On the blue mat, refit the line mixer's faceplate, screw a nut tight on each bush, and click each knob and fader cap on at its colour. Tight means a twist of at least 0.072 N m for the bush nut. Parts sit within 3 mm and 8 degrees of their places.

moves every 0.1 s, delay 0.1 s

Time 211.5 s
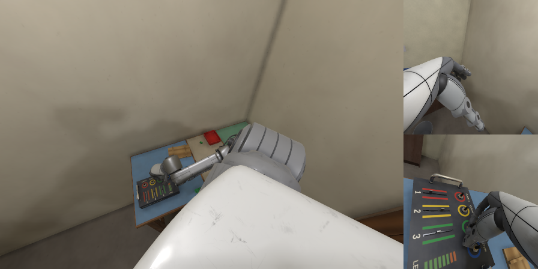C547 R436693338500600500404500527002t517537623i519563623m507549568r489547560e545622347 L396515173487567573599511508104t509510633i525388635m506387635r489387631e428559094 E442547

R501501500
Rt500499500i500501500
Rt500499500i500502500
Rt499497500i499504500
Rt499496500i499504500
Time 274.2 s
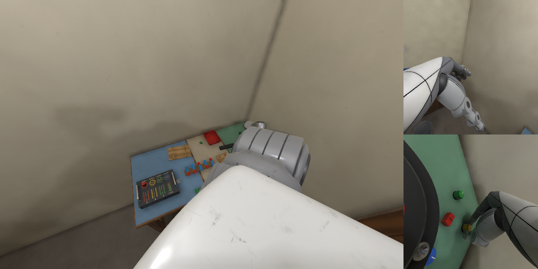C547 R596699447543584534438500578005t516535634i517564635m506548576r489544567e578610340 L396515173486567573599511508104t509510633i525388635m506387635r489387631e428559094 E442547

R500478500t501520493m500500497r500501497
R500474499t501519493m500500497r500501497
R500479499t501519494m500500497r500501497
R500490499t501519494m500500497
Rt501519494m500500497r500501498
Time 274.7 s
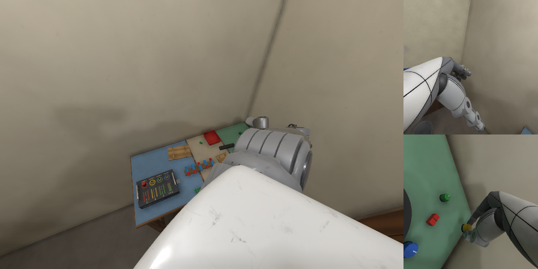C547 R596688447543584534438500578005t516535634i517564635m507548572r489545562e590600338 L396515173486567573599511508104t509510633i525388635m507387635r489387631e427559094 E442547

Rt501519493m500500497
Rt501519493r500502499
R493491495500497501500t501519493
R479477485500492501500t501519494i504480492
R469471476500489500500t501519494
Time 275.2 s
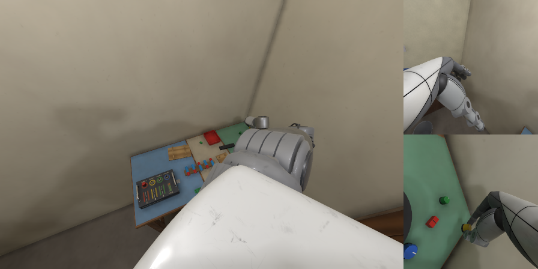C547 R594686445541584535435500576004t516535633i517564635m507548568r489547560e592598337 L396515173486567573599511508104t509510633i525388635m507387635r489387631e428559093 E442547

R464474473501488500500t501519494
R460482472500488500500t501519494
R458490472500488500500t501519494e514485490
R457495471500488501500t501519494
R456499470499487501500t501519494
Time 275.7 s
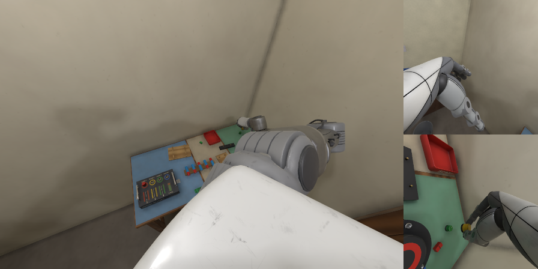C547 R573676431533583544420500560004t516535634i519564635m507548568r489547560e605586329 L396515173486567573599511508104t509510633i525388635m506387635r489387631e428559094 E442547

R456500470499487501500t502519493
R456499470500487501500t502519493
R456499469500487500500t502519493
R456500469500488500500t502519494
R456500470500488500500t502519494
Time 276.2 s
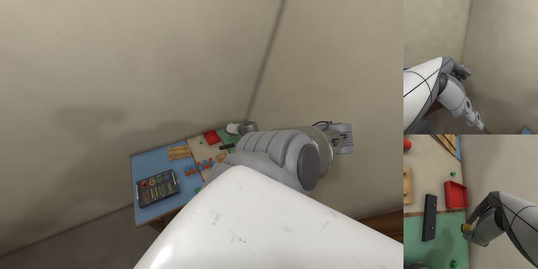C547 R548675414522583550408500540004t516536634i519564635m507548568r489547560e608585326 L396515173486567573599511508104t509510633i525388635m507387635r489387631e427559094 E442547

R456500470499487501500t502519494
R456500470499487501500t502519494
R457500471499488500500
R457500471500488500500
R456500470500488501500
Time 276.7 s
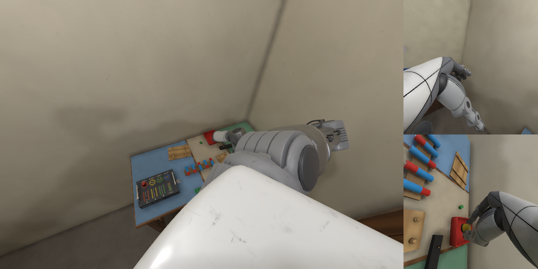C547 R524675398510584554402500518004t516535634i519564635m507548568r489547560e606585329 L396515173486567573599511508104t509510633i525388635m507387635r489387631e427559094 E442547

R456499471499487501500
R457499471499487500500e485498523
R457499471499488500500
R457499471499488500500
R457500471499487501500
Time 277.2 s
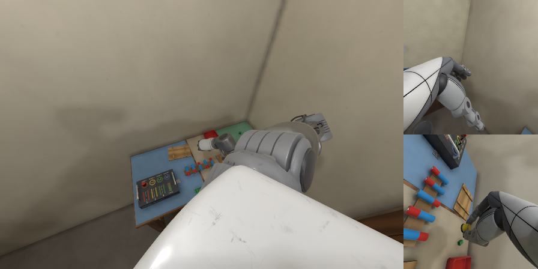C547 R500675381497584555400500495004t516535634i519564635m507548568r489547560e598586339 L396515173486567573599511508104t509510633i525388635m507387635r489387631e428559094 E442547

R457500471499487501500
R456499471499488500500
R457499471500488500500
R457499471499487500500
R458499471499488500500t504519493i501480492
